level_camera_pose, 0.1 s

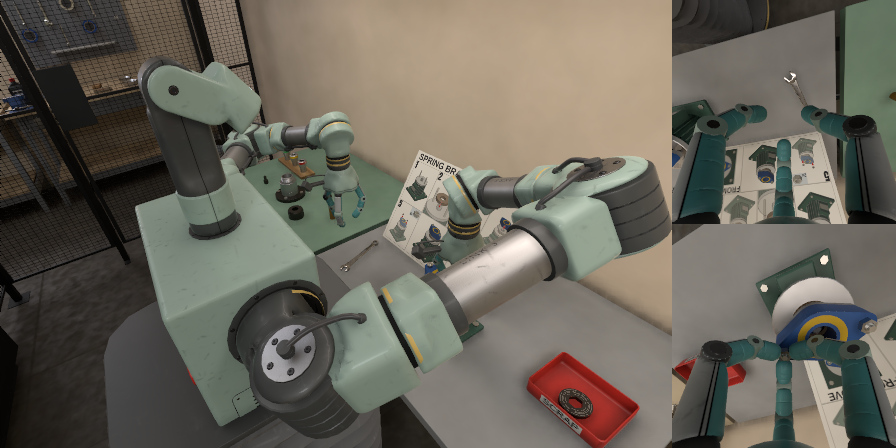R 202 597 590, 0 100 0, 38 0 93, 10, tips 0 -12 133, 13 8 133, -11 6 133. L -35 558 848, 0 100 -1, -74 1 67, 44, tips 0 30 147, 26 -15 146, -26 -15 146. Base. Camera 758, -6 57 82, 99 10 0
R551649398500600500538500593010t500500500i500500500m500500500 L491640462500600499426501567044t500500500i500500500m500500500 B500500500

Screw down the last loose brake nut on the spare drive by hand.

R551649398500600500538500593000t500503497i495497497m505497496 L491640462500600499426501567045
